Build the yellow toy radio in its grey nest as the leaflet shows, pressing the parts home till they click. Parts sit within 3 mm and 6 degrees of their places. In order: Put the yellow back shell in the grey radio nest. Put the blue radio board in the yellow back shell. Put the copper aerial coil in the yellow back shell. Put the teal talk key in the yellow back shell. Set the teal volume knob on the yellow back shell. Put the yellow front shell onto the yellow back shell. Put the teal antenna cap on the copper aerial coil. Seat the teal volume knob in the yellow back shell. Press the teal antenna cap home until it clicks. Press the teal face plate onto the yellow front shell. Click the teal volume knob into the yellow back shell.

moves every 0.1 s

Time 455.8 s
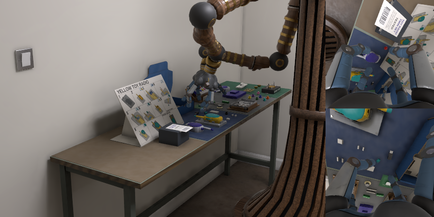C516 R559672883500600500450500587062t500469680i648500656m500551684r354500658e663614873 L540653791466594509428480433080t500550679i550500679m500450679r450500679e540535699

Rm500481495
Rm500485496
Rt500495499i498500501m500498497
R501503500t500491491m500505490
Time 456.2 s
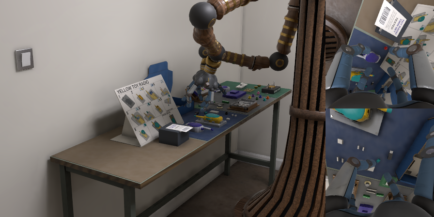C516 R559672883500600500450500587044t500469679i647500657m500532679r354500658e663614873 L540653791466594509428480433080t500550679i550500679m500450679r450500679e540535699

R501508500t500496487m500502484
R502511500t500500487m500500487
R502512500t500507492m500494493
R501512501t500507497m500490498
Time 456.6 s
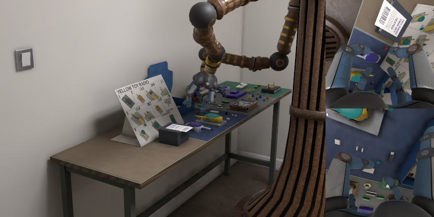C516 R559676883500600500450500587046t500467664i641500662m500533664r354500658e663614873 L540653791466594509428480433080t500550679i550500679m500450679r450500679e540535699

R501512501m500488499
R502512500t500504500m500495500
R502512500t500503500m500495500
R502512500t500504500
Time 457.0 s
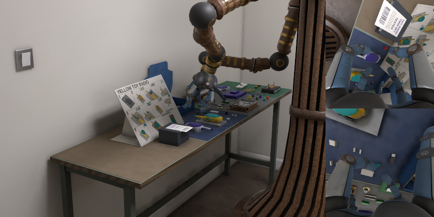C516 R559682883500600500450500587030t500474663i640500662m500523663r354500658e663614873 L540653791466594509428480433080t500550679i550500679m500450679r450500679e540535699

R501510500t500505500m500497500
R501506500t500502499m500498499
R501502500t500504497i504500497m500493496r503500503
Rt500503500i506500495m500499500r499500500
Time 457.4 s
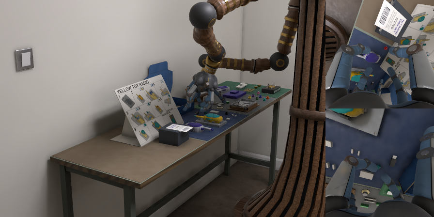C516 R559685883500600500450500587021t500478662i641500662m500519662r355500658e663614873 L540653791466594509428480433080t500550679i550500679m500450679r450500679e540535699

Rt500503499i504500496m500496498r502500501
Rt500505498i503500497m500493496r497500497
Rt500504497i503500497m500493495
Ri503500497r497500497
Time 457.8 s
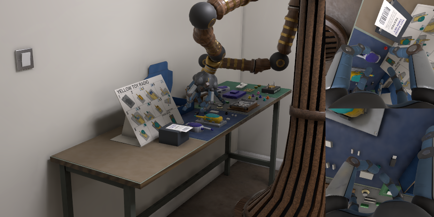C516 R559685883500600500450500587009t500484660i643500660m500512658r356500660e663614873 L540653791466594509428480433080t500550679i550500679m500450679r450500679e540535699

Ri503500497r497500497
Ri503500497r497500497
Ri503500497r497500497
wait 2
Ri503500497
Rr497500497
hold
Ri504500497
Rr497500497
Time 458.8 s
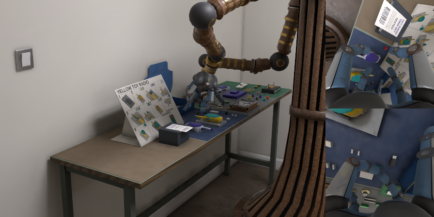C516 R559685883500600500450500587007t500484659i641500662m500510657r359500662e663614873 L540653791466594509428480433080t500550679i550500679m500450679r450500679e540535699

hold
R501504501i503500497
R501511502500499500500i503500497r496500497
R501514502i503500497
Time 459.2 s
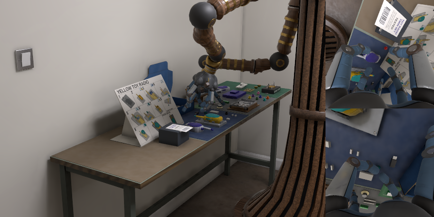C516 R559688883500600500450500586007t500484659i645500658m500510657r360500663e663614873 L540653791466594509428480433080t500550679i550500679m500450679r450500679e540535699

R501513501500499500500i503500497
R501510501i503500497r497500497
R501508501r497500497
R501504500i501500499r497500497
